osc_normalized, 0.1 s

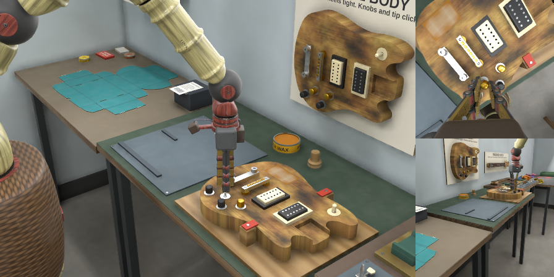R 611 -191 927, 0 0 -100, -43 -90 0, 18. Base. Camera 60 -1233 1695, 38 79 -47, 90 -44 -2

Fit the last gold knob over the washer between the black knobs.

[0.001, 0.006, -0.001, 0.000, 0.000, 0.000, 1.00, 0.000, 0.000, 0.000]
